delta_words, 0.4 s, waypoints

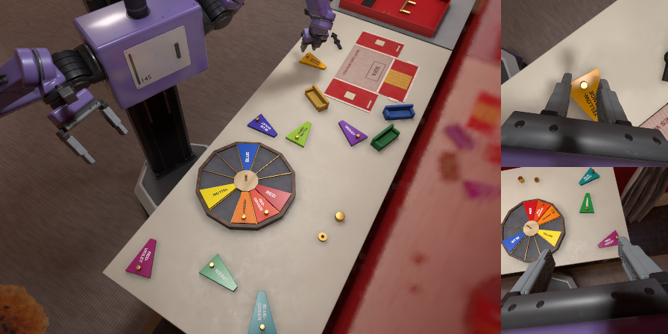R -336 658 489, 52 77 -37, -53 -5 -85, 94. L 248 962 1226, -9 91 41, 98 0 22, 38. Base. Camera 1029, 0 84 54, 100 0 0

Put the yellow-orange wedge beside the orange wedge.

R right 1 L right 4 down 35 open 1 B500500500
